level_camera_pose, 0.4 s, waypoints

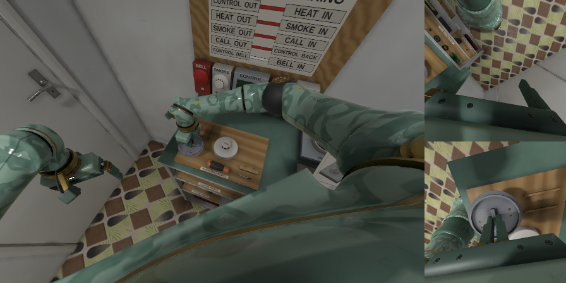R -93 579 362, 0 100 1, 33 -1 94, 7. L -341 462 149, 0 100 0, -92 0 -39, 110. Base. Camera 1512, 0 84 54, 100 0 0
R477645341500600501533499594007 L415616287500600500408500461110 B500500500

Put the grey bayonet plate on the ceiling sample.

R497636341500600499551500586000 L415615287500600500408500461110
